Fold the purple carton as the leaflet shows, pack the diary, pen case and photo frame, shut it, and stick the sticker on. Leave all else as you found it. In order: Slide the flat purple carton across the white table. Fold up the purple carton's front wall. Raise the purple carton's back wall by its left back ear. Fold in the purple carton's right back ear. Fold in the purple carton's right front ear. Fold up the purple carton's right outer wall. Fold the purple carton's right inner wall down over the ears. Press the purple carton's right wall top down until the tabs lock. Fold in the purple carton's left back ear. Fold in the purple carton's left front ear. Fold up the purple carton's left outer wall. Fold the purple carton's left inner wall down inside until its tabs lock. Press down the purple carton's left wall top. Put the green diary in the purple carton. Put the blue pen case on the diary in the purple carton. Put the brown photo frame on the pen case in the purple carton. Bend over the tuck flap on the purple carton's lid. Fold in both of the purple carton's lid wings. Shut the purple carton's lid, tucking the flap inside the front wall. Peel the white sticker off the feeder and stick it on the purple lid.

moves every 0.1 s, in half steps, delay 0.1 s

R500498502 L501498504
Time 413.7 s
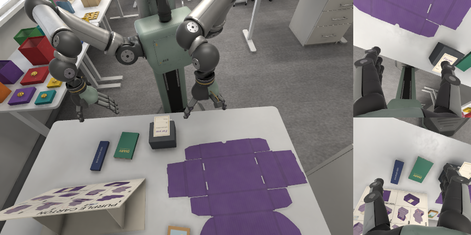C554 R404638360499600500594501533126t500425645i523574647m500574647r477574647e369562427 L515636355500600500406500466126t500576645i523426647m500426647r477426647e542562429

R502494502 L501496504
R502486504e501488496 L500486502e498490496
R502472504e499474496 L502474502e498476496
R501460504e499462496 L502462504e498464496
R501452504e504456498 L501452504e496458499
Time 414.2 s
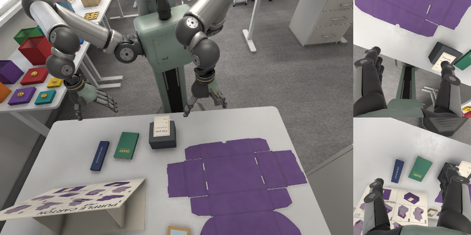C554 R404634360499600500594501533126t500425645i523574647m500574647r477574647e369559427 L515632355500600500406500466126t500576645i523426647m500426647r477426647e542559429

R500444502e508450499 L501442504e490454501
R500448502e506454499 L502448504e492458499
R502456502e501458496 L502458502e496462497
R502456502e501458496 L500458502e496460497
R500454502e502456498 L500454502e496458499
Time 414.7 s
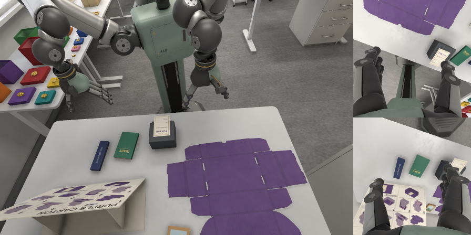C554 R404621360499600500594501533126t500425645i523574647m500574647r477574647e370547428 L515619355500600500406500466126t500576645i523426647m500426647r477426647e541547429

R501454504e502456498 L502454504e498460498
R502456504e501458496 L502456504e498462496
R502456504e501458496 L502458504e498460496
R501456504e501458496 L501458504e498460498
R501458504e499460496 L501458504e498460496
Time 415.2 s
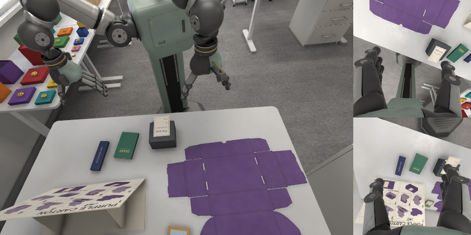C554 R404608360499600500594501533126t500425645i523574647m500574647r477574647e370533428 L515606355500600500406500466126t500576645i523426647m500426647r477426647e541533429

R501458504e501460496 L501458504e498462496
R502456502e503458496 L502456504e498462496
R502458502e501458496 L502458504e498462496
R502466504e497462494 L502466502e501464494
R501478504e495474493 L501480504e503474494
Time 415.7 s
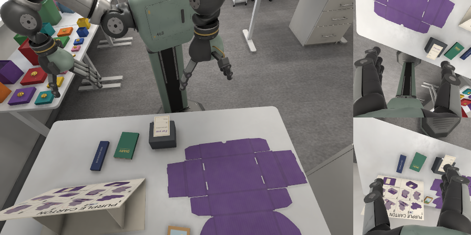C554 R404598360499600500594501533126t500425645i523574647m500574647r477574647e370522427 L515596355500600500406500466126t500576645i523426647m500426647r477426647e541522429

L501492504
hold
hold
hold
hold
B501501500
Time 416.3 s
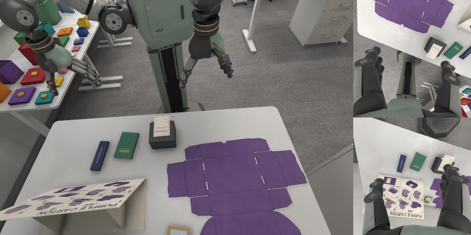C554 R404597360499600500594501533126t500425645i523574647m500574647r477574647e369521427 L515595355500600500406500466126t500576645i523426647m500426647r477426647e542521429

B504508500
B509520500
B515533500
B521544500
B525551501
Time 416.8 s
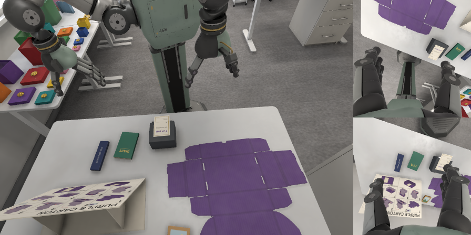C554 R411597359500600500594500533126t500425645i523574647m500574647r477574647e378520426 L522595354501600500406501466126t500576645i523426647m500426647r477426647e551521428

B526554501
B524552500
B521546500
B518538500
B513526500
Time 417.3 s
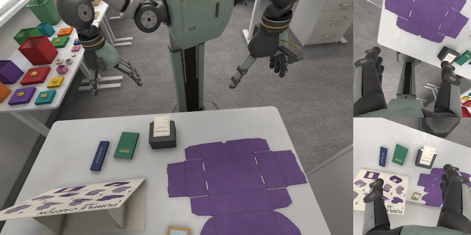C554 R446597356499600500594501533126t500425645i523574647m500574647r477574647e412521423 L557595351500600500406500466126t500576645i523426647m500426647r477426647e585521425

B506512500
hold
hold
hold
hold
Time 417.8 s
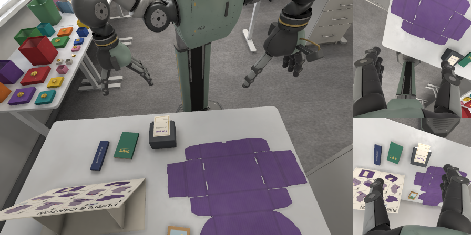C554 R450597356499600500594501533126t500425645i523574647m500574647r477574647e415521423 L560595350500600500406500466126t500576645i523426647m500426647r477426647e588521424

hold
hold
hold
hold
L499498504
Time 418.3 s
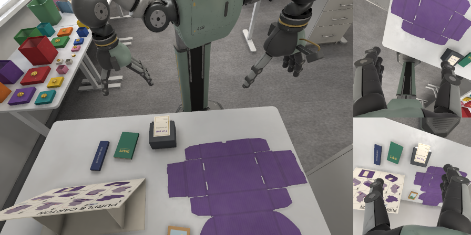C554 R451597355499600500594501534126t500425645i523574647m500574647r477574647e416521422 L562595350500600501406500466126t500576645i523426647m500426647r477426647e588521424

E512506
E538519
E569534
E589544
E590544
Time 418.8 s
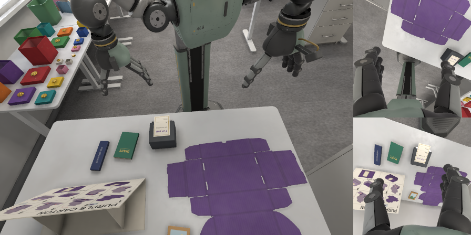C554 R450597355499600500594501533126t500425645i523574647m500574647r477574647e415521422 L561595350500600500406500466126t500576645i523426647m500426647r477426647e588521424

E569533
hold
hold
hold
hold
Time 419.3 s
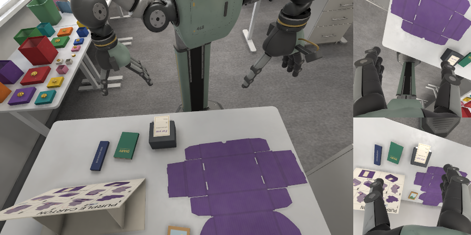C554 R450597355499600500594501533126t500425645i523574647m500574647r477574647e415521422 L561595350500600500406500466126t500576645i523426647m500426647r477426647e588521424

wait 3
Li500498499r500498499
Li500491496r500491496
Li500483491r500483491
Li500481489r500481489
Li500481487r500481487
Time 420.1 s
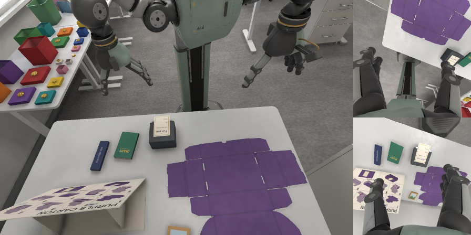C554 R450597355499600500594501533126t500425645i523574647m500574647r477574647e415521422 L561595350500600500406500466126t500576645i523415641m500426647r477415641e588521424

Li500486490r500486490
Li500492494r500492494
Li500496497r500496497
Li500499499r500499499
hold
R499498502
R495500502499504497500
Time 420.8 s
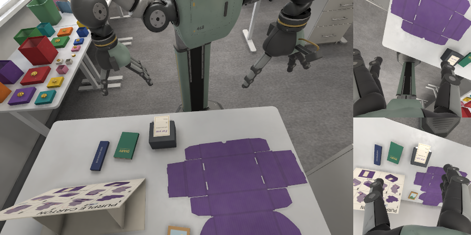C554 R450597355499600500594501533126t500425645i523574647m500574647r477574647e415521422 L561595350500600500406500466126t500576645i523397629m500426647r477397629e588521424

R489502500498508495500
R483504500496510492500
R479506499497512490500
R475510498496512488500e473524511
R474514497496514488500
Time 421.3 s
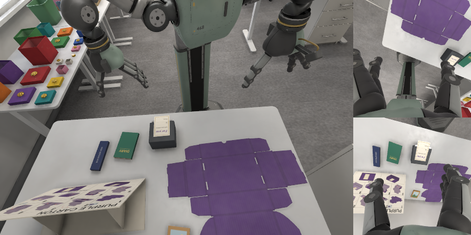C554 R445599354507600497597494524126t500425645i523574647m500574647r477574647e409526425 L561595350500600500406500466126t500576645i523397629m500426647r477397629e588521424

R474518497497516486500
R474524495497518484500
R477530494498518482500
R481536493499518480500
R486540491499518478500
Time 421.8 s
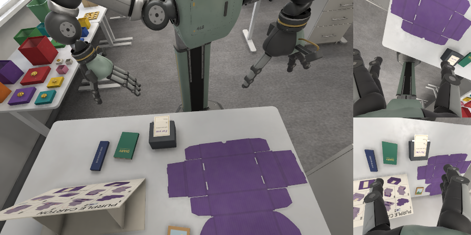C554 R439605352521598493597480510126t500425645i523574647m500574647r477574647e400536428 L561595350500600500406500466126t500576645i523397629m500426647r477397629e588521424

R496546488500518477500
R505552485502516477500e467576490
R517556483504514478500e471582481
R528558480504512478500e478584473
R543558479503510480500e488582464
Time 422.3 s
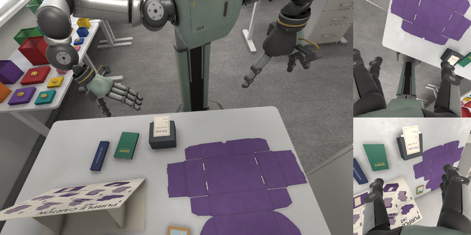C554 R440620348540591490591459495126t500425645i523574647m500574647r477574647e390556427 L561595350500600500406500466126t500576645i523397629m500426647r477397629e588521424

R557556476505506481500e492580457
R569552474506502483500e501576445
R578548473505500485500e509570439
R588544474505498487500e519562435
R596536475505496491500e528556429
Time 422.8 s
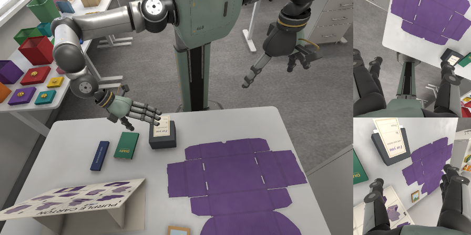C554 R460636339556583494582444489126t500425645i523574647m500574647r477574647e390580411 L561595350500600500406500466126t500576645i523397629m500426647r477397629e588521424

R600528476505494493500e533544425
R601522479503492497500e540528425
R602516482500492500500e543514426
R600510483498490506500e553506423
R592504486497490509500e556492427
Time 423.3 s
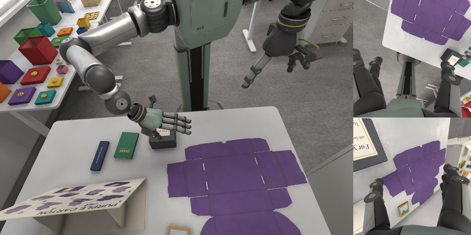C554 R484643333558582500581442493126t500425645i523574647m500574647r477574647e399587395 L561595350500600500406500466126t500576645i523397629m500426647r477397629e589521424

R586500486494492511500e554480432
R577498487493492512500e560472441
R566494488491492514500e555466448
R558490487488494515500e557462455
R548488485488496517500e557452461
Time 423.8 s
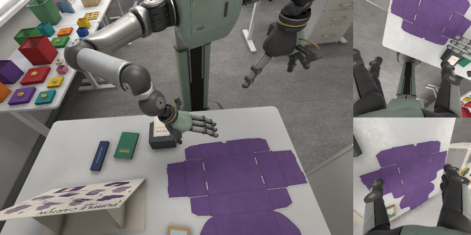C554 R505643328548588500588452503126t500425645i523574647m500574647r477574647e414581378 L561595350500600500406500466126t500576645i523397629m500426647r477397629e588521424

R538486484488496517500e552452468
R530484481486498516500e552450474
R524484481486500516500e548452479
R518482481486500516500e544454484
R512482483486500514500e540458489
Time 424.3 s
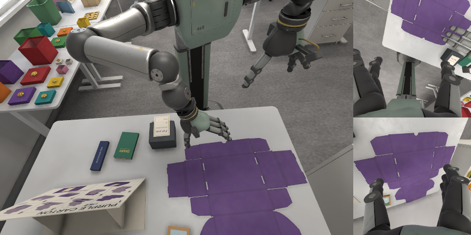C554 R513639321532594489594469510126t500425645i523574647m500574647r477574647e429565370 L561595350500600500406500466126t500576645i523397629m500426647r477397629e588521424

R508482484487500512500e534460493
R505482485487502512500e529466496
R503482486490502511500e527470497
R501486490493502508500e522478497
R500488494494502504500e515484499
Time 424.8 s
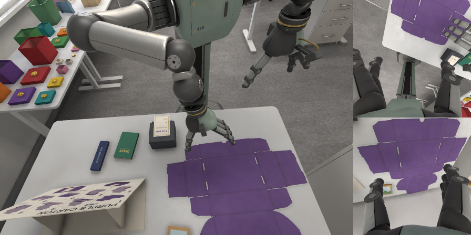C554 R514635317523595480597479511126t500425645i523574647m500574647r477574647e436557369 L561595350500600500406500466126t500576645i523397629m500426647r477397629e588521424

R501492498495500502500
hold
hold
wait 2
R503496503
R504496506
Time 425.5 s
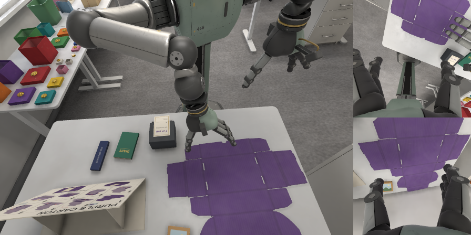C554 R514634316522595478597481512126t500425645i523574647m500574647r477574647e436555369 L561595350500600500406500466126t500576645i523397629m500426647r477397629e588521424

hold
hold
R500500500 L501500503500498500500
R499508491 L506512494502484501500t500496500m500504500
R498516482 L512526485506470502500t500493500m500507500
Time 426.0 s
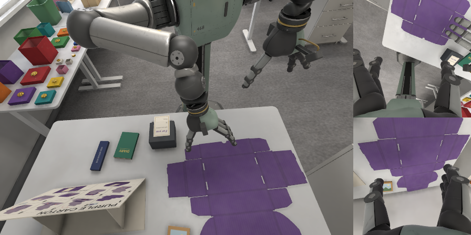C554 R514635315522595478597481512126t500425645i523574647m500574647r477574647e437556369 L562596350500600501408500462126t500575645i523397629m500427647r477397629e588522423

R500522477 L514532479508464503500t500490500m500510500e482530468
R501522475 L514532478506464500500t500490500m500510500e479528471
R499520478 L513530481506464500500t500491500m500511500
R499518480 L512528483506462502500t500492500m500511500
R499518478 L512530483506464502500t500494500m500511500e485536471
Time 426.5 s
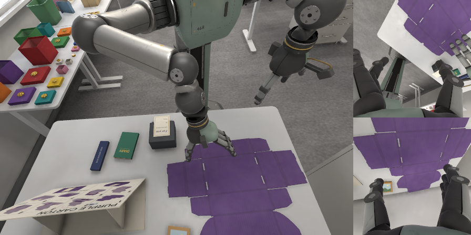C554 R514641309522595478597481512126t500425645i523574647m500574647r477574647e439558367 L565604344497600507424503435102t500562646i523397629m500442647r477397629e585528417

R497522478 L516532480506464502500t500494499m500511499e486536474
R497522478 L514530479505464504500t500494499m500511497
R500520477500500500500 L513530481505462504500t500493500m500511493
R499520478 L513530481505462504500t500492500m500511489e496540475
R499520478 L515532482505464504500t500491499m500510487e500538477
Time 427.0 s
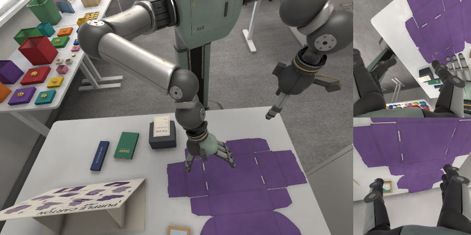C554 R513647302521595478597481512126t500425645i523574647m500574647r477574647e442561365 L568612337491599511451505413076t500553645i523397629m500460642r477397629e583537410

R497520478 L514530484505464504500t500490496m500504493e502540477
R497520478 L514530484504464506500t500490492m500504495e507538479
R499520478 L513532481502464505500t500491490m500503498e511540481
R500520477 L515532482502462507500t500491487
R500520477 L515532482502462507500t500492492m500499500
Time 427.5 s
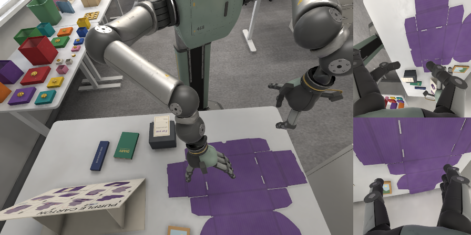C554 R512653295521595478597481512126t500425645i523574647m500574647r477574647e446565363 L571621331483598511483508402051t500538637i523397629m500469631r477397629e585546405

R497520478 L515530482502464507500t500495500i500502502m500508498r500502502e515538486
R497520478 L512530483502464507500t500504503i500500501m500501500r500500501e515536488
R497518480 L514530486502462507500t500501499
R500512489 L514532484502462507500t500498497m500499500
L514532484500464506500t500498497m500498500
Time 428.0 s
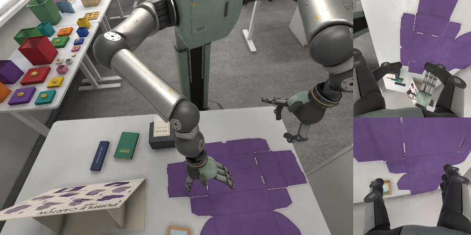C554 R511659288521595478597481512126t500425645i523574647m500574647r477574647e451569360 L575631325473596505521511403045t500534631i523398630m500471631r477398630e592558401

L512532483500464506500t500498498i500499499r500499499e524532494
L514530486499462508500
L514530486499462508500
L514530484499464508500i500498498r500498498
L512530483497464508500
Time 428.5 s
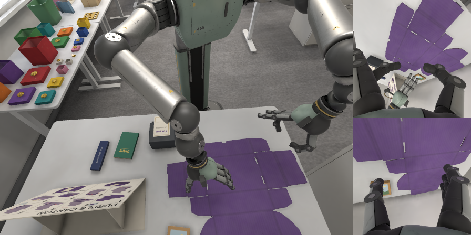C554 R511659288521595478597481512126t500425645i523574647m500574647r477574647e451569360 L578639319467594496549514414044t500532629i523399631m500470630r477399631e598564400

L512530485497464508500
L513532488496464505500
L512532485496462505500
L512530485495462507500
L512530485495462509500
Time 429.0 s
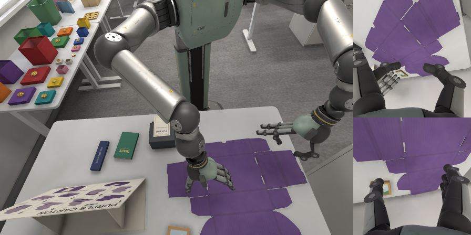C554 R511659288521595478597481512126t500425645i523574647m500574647r477574647e451569360 L581648312465592480577516438044t500532629i523399631m500470630r477399631e612575402

L512530485495464507500
L512530483495464507500
L511530483494464506500
L510532484494464504500
L510530484494464504500
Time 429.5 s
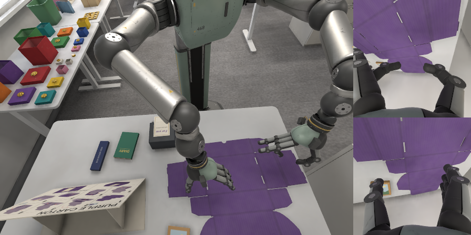C554 R511659288521595478597481512126t500425645i523574647m500574647r477574647e451569360 L584656307469589467591519464044t500532629i523399631m500470630r477399631e619582405

L511530483492462504500
L512530483492462504500
L509528486494466504500
L505516491497480503500
L503504499
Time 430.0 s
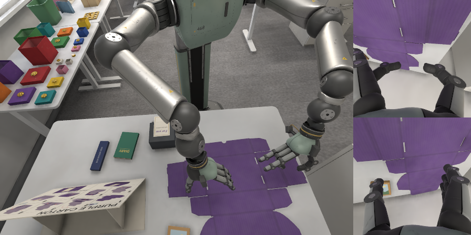C554 R511659288521595478597481512126t500425645i523574647m500574647r477574647e451569360 L587665301479586453598521495044t500532629i523399631m500470630r477399631e622592407

hold
hold
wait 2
L501498504
L502496507
hold
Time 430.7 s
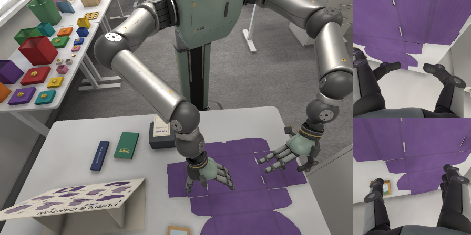C554 R511659288521595478597481512126t500425645i523574647m500574647r477574647e451569360 L587665302479586453598521495044t500532629i523399631m500470630r477399631e623592407

hold
hold
R494516494 L505518485492500499500
R488536487 L510536465485500499500
R485546484 L516546457484500498500
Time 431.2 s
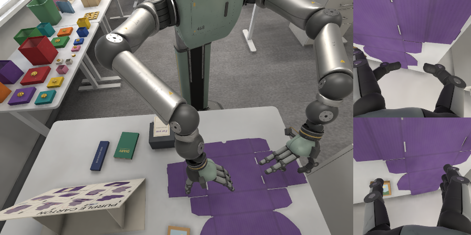C554 R510663287521595478597481512126t500425645i523574647m500574647r477574647e451571360 L588668298479584449598521494044t500532629i523399631m500470630r477399631e622595407

R486546485500500500500 L513544458484500498500
R492556493e520532492 L508556477
R497566501e526536492 L501566496496500501500
R501562503 L501562504
R502550505 L501550504
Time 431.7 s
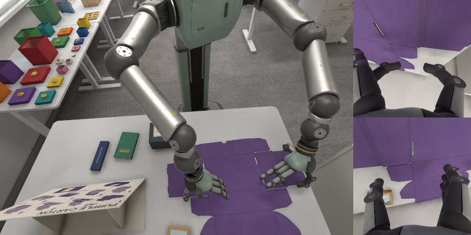C554 R508678284521595478598481512126t500425645i523574647m500574647r477574647e454578359 L589683292480580443598520493044t500532629i523399631m500470630r477399631e616603405

R501534503 L502534505
R501526504 L501526504
R501512504 L501514504
R501506504
L498506506500500500500
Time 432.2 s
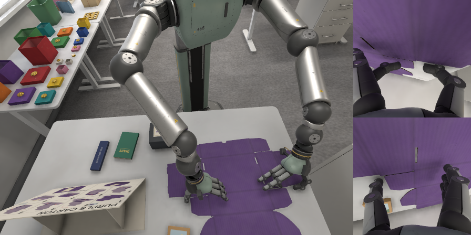C554 R508685284520595478598482512126t500424645i523574647m500574647r477574647e456583358 L590690292480579443598519493043t500531628i523399631m500470630r477399631e611608405

hold
hold
R503504510t500502501 L497502508t500501502
R508502518 L498500510
R513502522503500497500 L505500517501498503500
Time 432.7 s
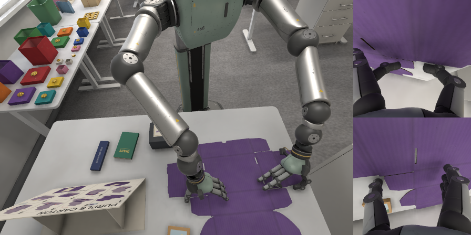C554 R509685286520595477598483512126t500422644i523574647m500574647r477574647e456583358 L590690292480579442598519492043t500531629i523399631m500470630r477399631e613608405

R516502521503498497500 L514502526504496501500t500501501
R525502526503496497500t500504502 L523502538506496502500t500502501
R533500533503496497500t500505502 L530502547508494503500
R537500539505494498500t500506503 L535502555509492503500
R541500540504492499500t500507503 L538504560512492502500
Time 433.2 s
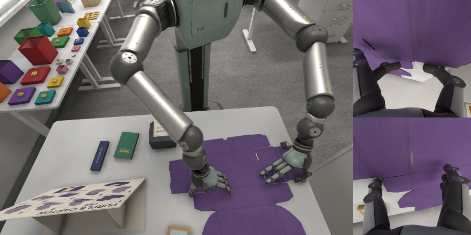C554 R515685292520596481597482515126t500422644i523574647m500574647r477574647e457582358 L595689301482582445598520498043t500531629i523399631m500470630r477399631e625608411

R542502543504492499500 L539504563512492502500
R543502545505494498500t500507502 L540504565512492502500t500503501
R541502545505492498500e520498499 L540504567511492504500
R541502546506492500500 L535506568511492504500
R539502546506492500500 L533506567514492503500
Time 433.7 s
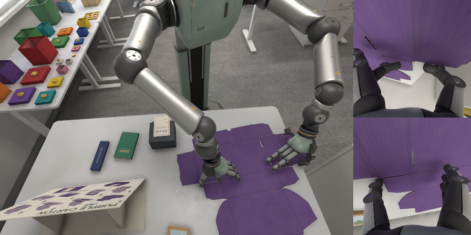C554 R526685302520597485596483522126t500425645i523574647m500574647r477574647e461581357 L605689317484586452597521507044t500532629i523399631m500470630r477399631e638607421

R537502545505492498500t500505502 L531506567514492503500
R532502546505492498500 L529504568511492504500
R530502547506492500500 L526500564511492504500t500500501e531492532
R530502547506492500500t500504502 L524498564511492504500t500499500e528488529
R528502546505492498500 L520498562511492504500
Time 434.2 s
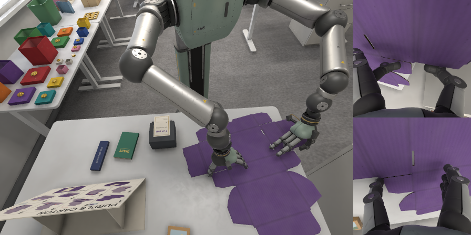C554 R534685312519598490595484528126t500426645i523574647m500574647r477574647e464580357 L612690333485590460596522516045t500533630i523399631m500470630r477399631e646606429

R524502545505492498500 L518500562511492504500t500499499
R521502542504494499500 L516498557509492503500t500499499
R520504539504494499500t500503502 L513498552508492503500
R518504534504494499500 L511498546508494501500
R514502531504494499500 L510498538508496501500
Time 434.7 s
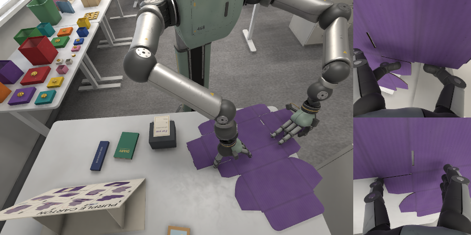C554 R541685323519598494593484534126t500425645i523574647m500574647r477574647e468580357 L617691349486593467594523525044t500532629i523399631m500470630r477399631e655604440

R510502525t500503501 L506498530506496502500
R505502515 L502498518
R501502509
hold
hold
hold
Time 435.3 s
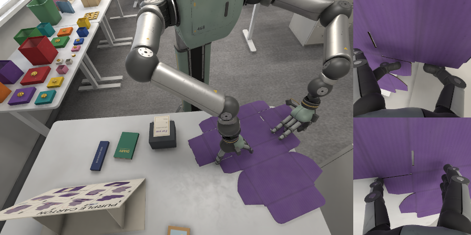C554 R542685326519598495592484535126t500425645i523574647m500574647r477574647e469580357 L619691353485594469593524527044t500532629i523399631m500470630r477399631e656604442

Rt500503501
L498498499
L496498499
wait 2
Rt500502501
hold
R497494501 L500498500
R496482499 L502494494
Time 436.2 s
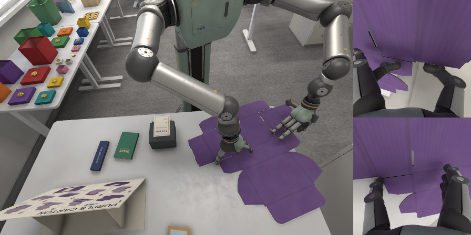C554 R542685326519598495592484535126t500424645i523574647m500574647r477574647e469580357 L618691353485594469593524527044t500532629i523399631m500470630r477399631e656604442

R489478513500500506500t500502500 L501482492
R474484542494502521500t500499500e523472502 L500464494
R467494556492504527500t500498499e535476502 L492458510506494502500
R472504547494504523500e533490501 L476466536514484507500
R481518529496504516500 L461474554520478509500
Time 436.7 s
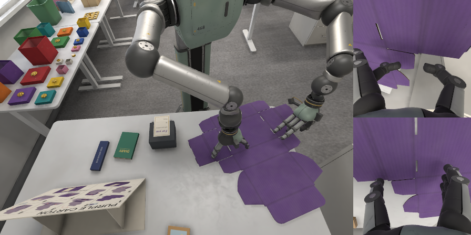C554 R537682333505600492594498534126t500425645i523574647m500574647r477574647e473575357 L618684353485595472592524531044t500532629i523399631m500470630r477399631e656601441

R493526514 L456476558522476510500
R497530503499500502500 L454480558521474512500
R497530501 L447484558517474511500e501484496
R499524502 L439496559512474507500e500482494
R499522504 L427506557508472503500
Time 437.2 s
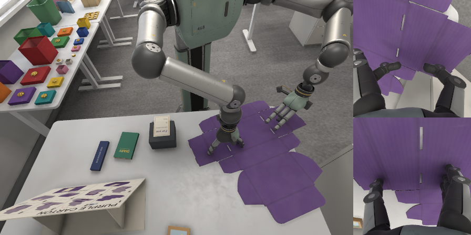C554 R536687336501600492594501533126t500424645i523576645m500574646r477574647e473578357 L605679369481597484579525556044t500532629i523399631m500470630r477399631e657598441

Ri500497502 L420514558504470499500e490508486
Ri500496502 L418516558503470499500e485502476
L418514556503470499500e481494465
Ri500496502 L416514557503468499500e472494454
Rt500501501i500495502 L416512555503468499500e463494444
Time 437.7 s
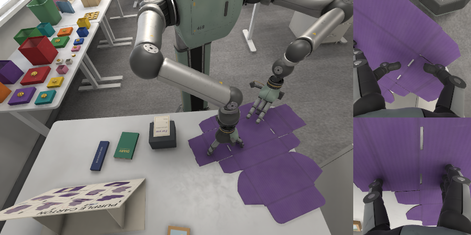C554 R536688336503600493594500533126t500424644i523576646m500574646r477574647e473578357 L583683384487598482560522577044t500532629i523399631m500470630r477399631e652598434

L415514559502470501500e448476430
L437510545502476501500e453472441
Rt500502501i500495502 L471504521e473482469
Le496494494
Rt500502501i500494503m500499500 L504500501500500500500
